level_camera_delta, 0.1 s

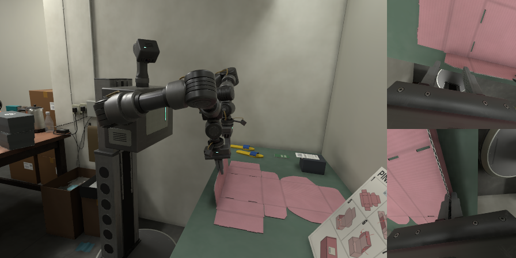R 137 420 965, 21 97 9, -95 19 25, 3. L 197 373 1175, 9 100 -2, -25 0 -97, 50. Base. Camera 493, 1 23 97, 100 -3 0

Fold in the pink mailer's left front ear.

R499502500501501501498 L469512538499500492500 B500500500
